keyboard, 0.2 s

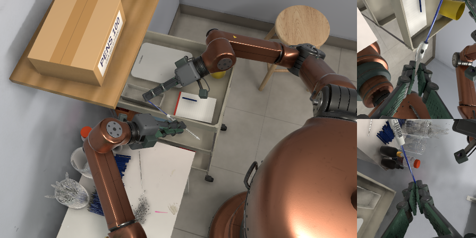R -123 995 513, -86 42 -28, -22 -81 -55, 2. L -29 1016 407, 69 64 33, 49 -75 44, 7. Camera 1976, -3 92 39, 100 3 0

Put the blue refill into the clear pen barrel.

R> d13 f3 s10 x2 L> x7
